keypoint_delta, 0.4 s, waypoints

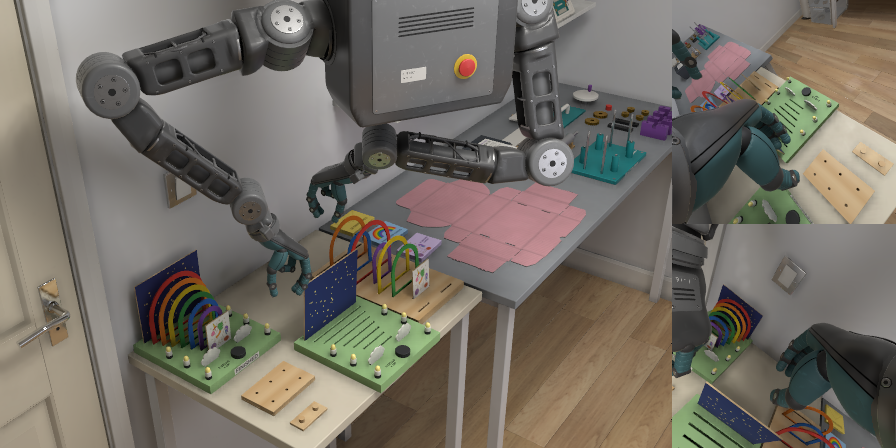R -45 933 1656, -8 100 5, -85 -10 52, 27, tips 15 26 125, 23 67 125, 6 68 125, -10 41 66. L -131 1022 1499, -16 97 -20, -82 -24 -52, 40, tips 15 -19 124, 24 -74 125, 6 -74 125, -10 -40 66. Base. Camera 1244, -1 50 87, 100 3 0

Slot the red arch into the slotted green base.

R499500499506500499498499504t500501500i500501500m500500500r500500500 L501500501498500498498501498t500500500i500500500m500499500r500499499 B502498517
